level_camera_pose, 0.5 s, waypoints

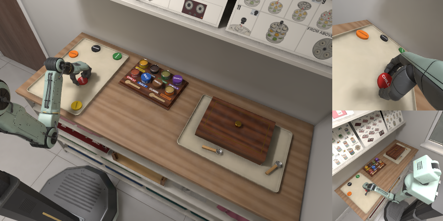R -438 1053 904, -1 100 0, 51 0 86, 53, tips 20 18 149, 31 89 150, 8 91 150, -13 49 72. Base. Camera 1075, 4 83 55, 100 -5 0
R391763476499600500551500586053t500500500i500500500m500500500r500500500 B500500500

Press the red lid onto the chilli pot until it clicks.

R397755477500600500551500586038t500508499i500497500m500498499r500501498
